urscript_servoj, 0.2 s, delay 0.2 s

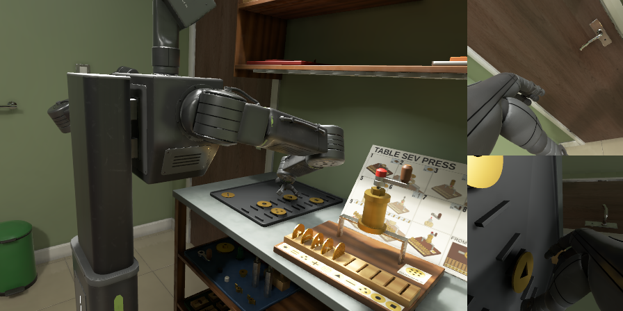R joints 78 12 -113 75 19 -22 20, 620 66 881, 70 -6 -71, 9 100 0, 42, tips 13 2 104, 13 76 105, 6 36 62, -8 34 55, -18 33 50. L joints 116 131 -86 118 76 -63 10, 294 609 1157, 31 14 -94, -85 -40 -34, 81, tips 13 10 103, 18 -89 104, 3 -90 105, -11 -90 102, -24 -88 86. Torso joints 767. Base. Camera -286 -712 1304, 60 76 -24, 80 -60 6
servoj([1.3553, 0.2086, -1.9646, 1.3045, 0.3230, -0.3889, 0.3432]) # right
rq_move(124) # right
set_thumb([0.013, 0.002, 0.104]) # right
set_index([0.013, 0.076, 0.105]) # right
set_middle([0.006, 0.036, 0.062]) # right
set_ring([-0.008, 0.034, 0.055]) # right
set_little([-0.018, 0.033, 0.050]) # right
servoj([2.0314, 2.2778, -1.4973, 2.0539, 1.3244, -1.1035, 0.1753]) # left
rq_move(0) # left
set_thumb([0.013, 0.010, 0.103]) # left
set_index([0.018, -0.089, 0.104]) # left
set_middle([0.003, -0.090, 0.105]) # left
set_ring([-0.011, -0.090, 0.102]) # left
set_little([-0.024, -0.088, 0.086]) # left
set_torso([0.767])
set_base([0.000, 0.000, 0.0000])

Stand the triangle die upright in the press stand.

servoj([1.2793, 0.1981, -1.9296, 1.2450, 0.2508, -0.3656, 0.3452]) # right
set_index([0.013, 0.077, 0.105]) # right
set_base([0.000, 0.000, -0.0001])
